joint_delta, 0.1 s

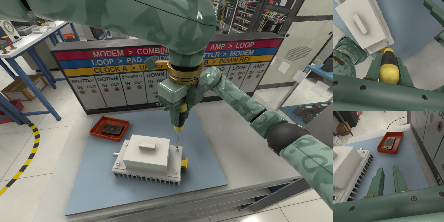R joints 64 26 -47 71 -98 90 86, 566 -56 128, -9 88 -46, 100 10 -1, 20. L joints 135 -4 -111 88 155 -85 140, 404 -77 226, -1 0 -100, 59 -81 -1, 29. Torso joints 304. Base. Head -7 44. Camera 161 -10 493, 71 -9 -70, -12 -99 0

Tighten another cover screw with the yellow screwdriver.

R500500500501500500500500 L503499500511492511506471 B500500500
